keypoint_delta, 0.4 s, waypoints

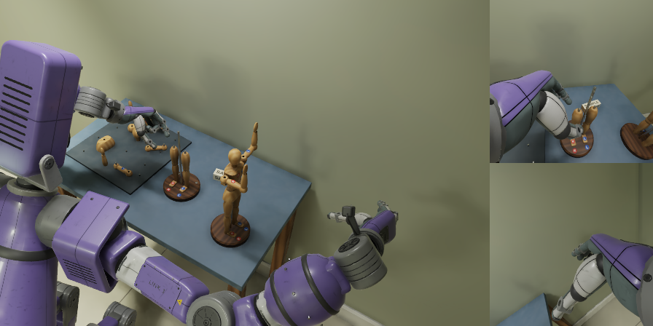R 289 734 589, -22 57 79, 96 0 27, 96, tips 15 -12 123, 21 106 124, 4 106 125, -13 107 122. L -197 883 951, 55 77 -32, -49 -1 -87, 28, tips 15 -18 124, 13 -78 126, 6 -43 74, -10 -40 66. Base. Camera 1094, 4 71 70, 100 -6 0

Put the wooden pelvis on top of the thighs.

R500500500i500500500r500500500 L405446520522512549482516570t500500500i502501500m500500499r500500500 B500500500
